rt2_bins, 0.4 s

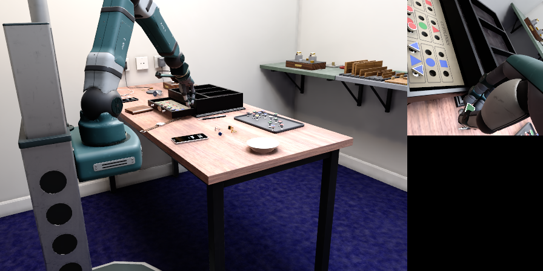R 476 369 84, 9 -1 -100, 70 71 5, 10, tips 15 33 125, 22 58 126, 4 58 125. Base. Camera -80 -1011 419, 39 87 -31, 91 -42 -3

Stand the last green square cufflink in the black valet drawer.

0 108 198 128 129 130 154 255 128 128 128 128 128 128 128 128 128 128 128 128
